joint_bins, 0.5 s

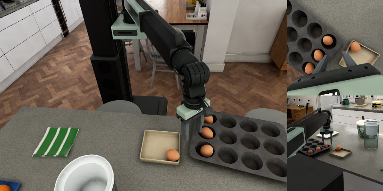R joints 66 366 2 -85 -17, 423 -827 1001, 7 -6 -100, -75 -66 -1, 56. Torso joints 756. Camera 347 -1276 1571, -16 74 -65, 99 16 -7

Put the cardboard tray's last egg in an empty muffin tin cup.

148 132 140 145 94 130 129
